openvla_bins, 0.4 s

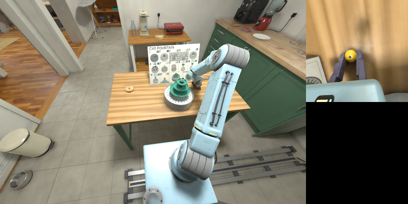R 392 -117 859, 50 47 73, 13 79 -60, 26. Base. Camera 1491, 0 -60 -80

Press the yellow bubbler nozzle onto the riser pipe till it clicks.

126 99 89 128 128 128 59 128 128 128
